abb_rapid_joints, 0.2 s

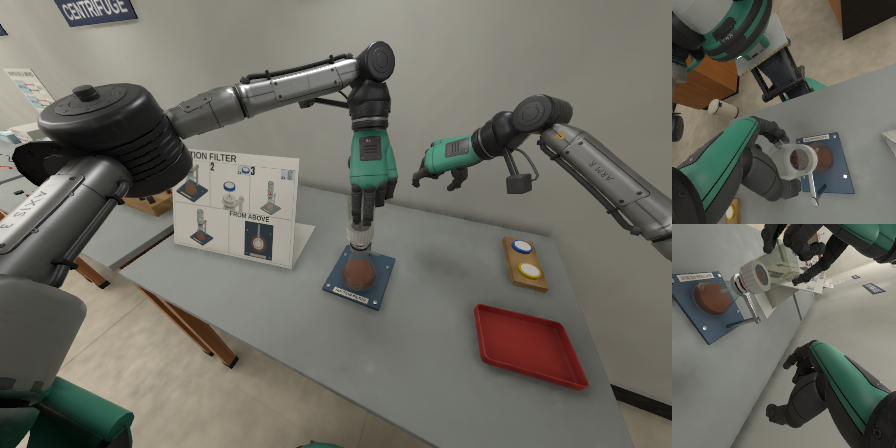R joints 79 26 -51 76 -102 69 117, 656 -52 221, 50 1 -86, -2 100 0, 40, tips 15 9 124, 15 84 125, 6 44 75, -10 40 66, -21 39 59. L joints 112 25 -93 73 122 -104 -113, 509 92 243, 25 4 -97, 93 26 25, 55, tips 15 -11 125, 24 -81 126, 7 -81 126, -10 -40 66, -22 -39 60. Torso joints 221. Base. Camera 152 26 501, 73 24 -64, 28 -96 -4
T_ROB_R: MoveAbsJ [78.6,25.9,-50.7,76.3,-102.3,68.9,117.4], vmax, fine, tool0;
T_ROB_R: g_MoveTo 39.6;
T_ROB_R: Set_thumb [15.2,9.2,124.0];
T_ROB_R: Set_index [14.8,83.9,125.3];
T_ROB_R: Set_middle [6.0,43.6,74.7];
T_ROB_R: Set_ring [-9.9,40.1,66.3];
T_ROB_R: Set_little [-21.0,39.5,59.5];
T_ROB_L: MoveAbsJ [112.1,25.1,-93.4,72.9,122.3,-104.2,-113.4], vmax, fine, tool0;
T_ROB_L: g_MoveTo 55.3;
T_ROB_L: Set_thumb [14.7,-10.7,124.8];
T_ROB_L: Set_index [24.2,-80.6,125.7];
T_ROB_L: Set_middle [6.8,-81.3,126.3];
T_ROB_L: Set_ring [-9.9,-40.2,65.9];
T_ROB_L: Set_little [-21.6,-39.0,59.7];
Set_torso [221.2];
Set_base [0.0,0.0,0.0];

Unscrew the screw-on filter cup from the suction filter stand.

T_ROB_R: MoveAbsJ [78.5,25.9,-50.7,76.2,-102.4,68.8,117.3], vmax, fine, tool0;
T_ROB_R: g_MoveTo 39.7;
T_ROB_R: Set_index [14.8,84.1,125.3];
T_ROB_R: Set_middle [6.0,42.8,74.0];
T_ROB_R: Set_ring [-10.8,40.2,65.7];
T_ROB_R: Set_little [-20.6,39.5,59.5];
T_ROB_L: MoveAbsJ [112.9,28.5,-94.5,75.5,124.3,-96.3,-94.8], vmax, fine, tool0;
T_ROB_L: g_MoveTo 38.9;
T_ROB_L: Set_thumb [16.7,-31.7,121.8];
T_ROB_L: Set_index [23.3,-71.5,124.8];
T_ROB_L: Set_middle [5.8,-71.3,123.3];
T_ROB_L: Set_ring [-9.9,-40.2,62.9];
T_ROB_L: Set_little [-20.6,-39.0,56.7];
Set_base [0.2,0.1,0.0];
